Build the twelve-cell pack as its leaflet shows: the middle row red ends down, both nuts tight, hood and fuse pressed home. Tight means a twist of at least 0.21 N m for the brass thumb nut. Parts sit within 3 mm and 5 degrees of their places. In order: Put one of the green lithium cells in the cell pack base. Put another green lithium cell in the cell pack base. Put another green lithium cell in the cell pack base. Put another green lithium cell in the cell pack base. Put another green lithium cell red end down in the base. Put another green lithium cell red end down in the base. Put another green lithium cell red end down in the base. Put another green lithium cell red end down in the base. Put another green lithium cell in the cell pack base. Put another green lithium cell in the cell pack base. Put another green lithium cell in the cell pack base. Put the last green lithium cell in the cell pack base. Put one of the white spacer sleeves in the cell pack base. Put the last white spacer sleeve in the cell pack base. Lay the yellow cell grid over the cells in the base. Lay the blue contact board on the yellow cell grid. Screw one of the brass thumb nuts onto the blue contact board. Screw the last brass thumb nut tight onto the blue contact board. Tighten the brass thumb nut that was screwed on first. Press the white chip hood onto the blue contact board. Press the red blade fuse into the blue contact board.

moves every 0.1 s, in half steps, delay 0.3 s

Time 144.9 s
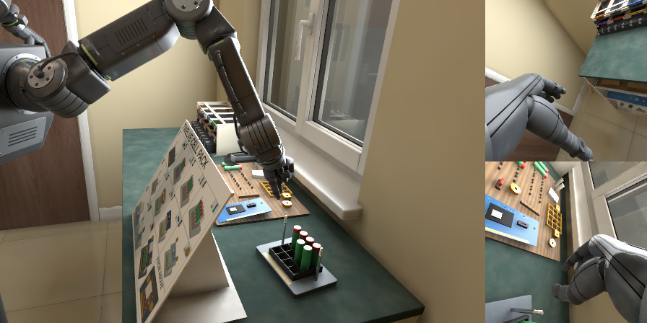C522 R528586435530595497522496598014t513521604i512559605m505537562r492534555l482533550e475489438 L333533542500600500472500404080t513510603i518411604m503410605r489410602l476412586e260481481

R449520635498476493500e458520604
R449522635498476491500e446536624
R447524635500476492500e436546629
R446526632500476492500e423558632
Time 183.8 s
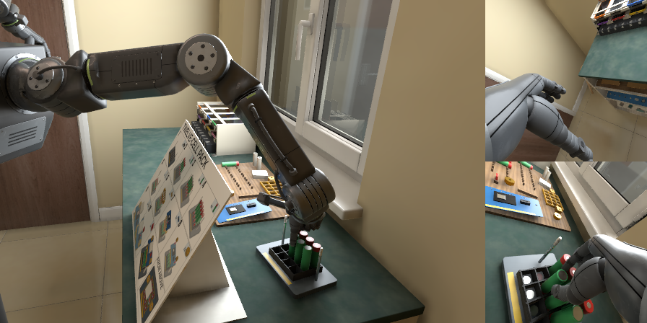C522 R537601408494599511537492592014t513520604i513558605m506537559r492534553l481534546e486514411 L333533542500600500472500404080t513510603i518411604m503410605r489410602l476412586e260480482

R483412539499496496500l500500501e479422544
R470424570498492493500l501499503e472412556
R458450603494486490500
R452474626493484488500
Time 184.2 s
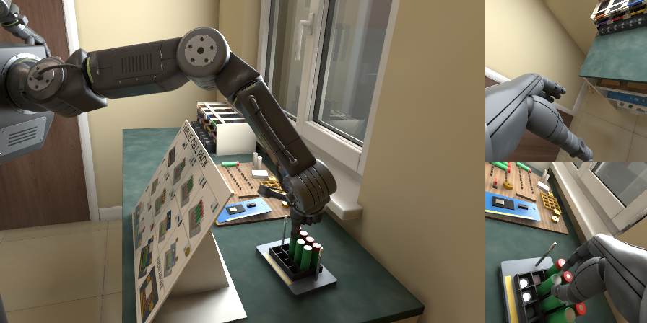C522 R537595408494599511537492592014t513521605i513558605m505536562r492534555l481534547e486510414 L333533541500600500472500404080t513510603i518411604m503410605r489410602l476412586e260481482

R447492637493480488500
R446502640494480486500
R444508640494478486500e465456559
R446512640494478484500
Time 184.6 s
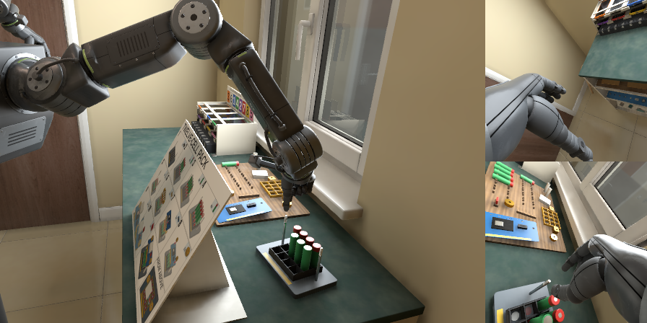C522 R532586422499600509531492595014t513521605i513558605m506536562r492534555l482533550e481496424 L333533542500600500472500404080t513510603i518411604m503410605r489410602l476412586e260480482

R446516640495476482500
R446518639495476480500
R446520639497476480500
R446520639497476480500e481494546
